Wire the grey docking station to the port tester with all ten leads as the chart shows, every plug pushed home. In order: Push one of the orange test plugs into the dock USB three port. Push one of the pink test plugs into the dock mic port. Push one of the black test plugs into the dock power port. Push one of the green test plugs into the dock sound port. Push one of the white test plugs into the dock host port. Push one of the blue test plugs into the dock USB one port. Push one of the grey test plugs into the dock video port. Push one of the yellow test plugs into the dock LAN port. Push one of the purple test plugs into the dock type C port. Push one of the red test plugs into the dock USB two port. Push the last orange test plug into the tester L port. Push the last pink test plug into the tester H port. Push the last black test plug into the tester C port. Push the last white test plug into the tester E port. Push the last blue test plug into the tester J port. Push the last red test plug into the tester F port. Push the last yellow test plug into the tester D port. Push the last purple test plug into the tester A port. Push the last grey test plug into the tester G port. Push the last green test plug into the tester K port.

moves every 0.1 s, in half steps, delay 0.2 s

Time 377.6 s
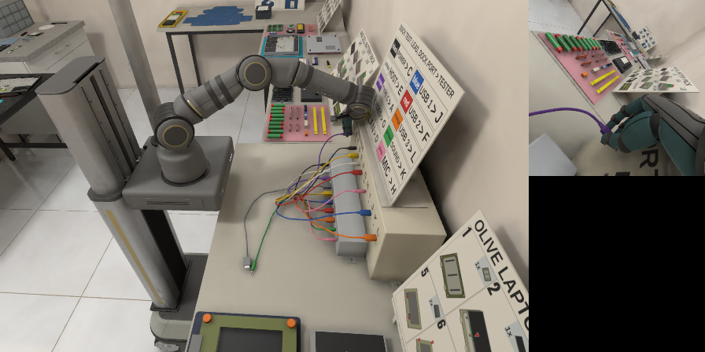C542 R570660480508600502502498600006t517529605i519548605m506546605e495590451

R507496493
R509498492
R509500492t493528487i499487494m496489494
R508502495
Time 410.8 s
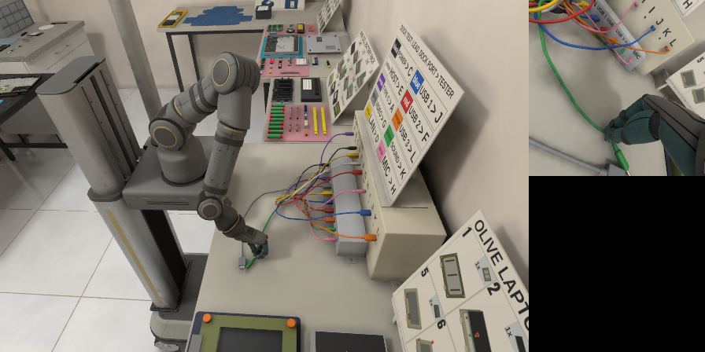C542 R491691380499600495598500479000t512535606i519541605m505543607e486576417

R532504494t501507497i500500499m500498497
Rt501496499i501509502m500506499
Rt501489499i502516502m500512499
Rt502487499i502516502m500512500
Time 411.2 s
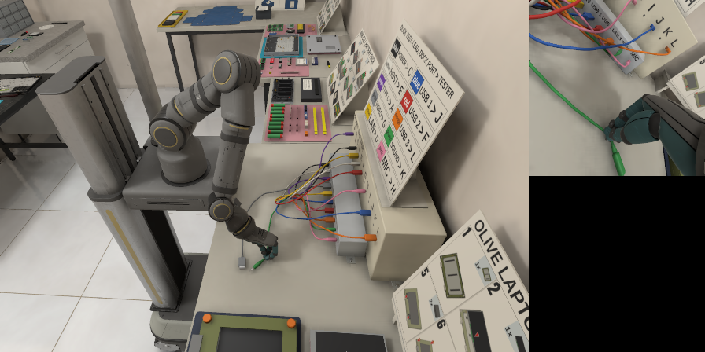C542 R498691378499600495598500479000t512536605i519539604m505542606e487576419

R502502499t501490500i501516501
Rt500496500i500513500
Ri500512500
Ri500509501
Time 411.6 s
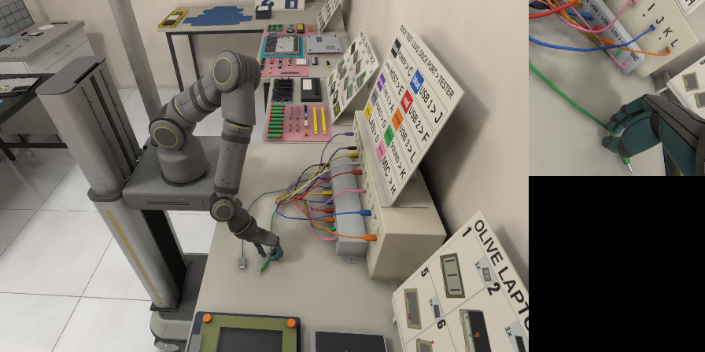C542 R499691378499600495598500479014t513525604i520549604m505554605e487576419

Ri500501501
Ri500495500
Ri500494500
Ri500495500
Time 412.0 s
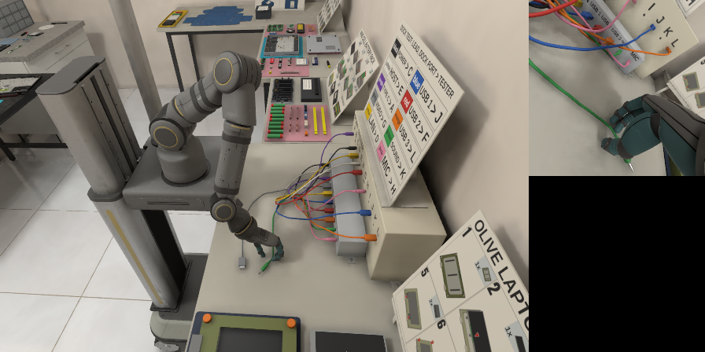C542 R499691378499600495598500479020t513524604i520560605m505555605e487576419

Ri500498500
hold
hold
hold
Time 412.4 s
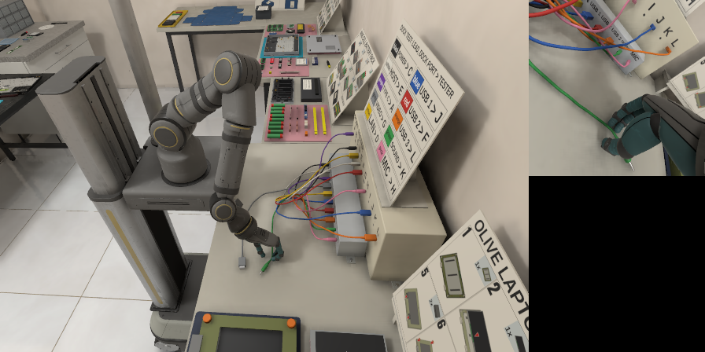C542 R499691378499600495598500479018t513524604i520554605m505555605e487576419

hold
hold
R498480501t500499500i500501500m500501500
R494462499500498500500t500496500i500504500m500504500
R481454496500490500500t500495500i500505500m500504500
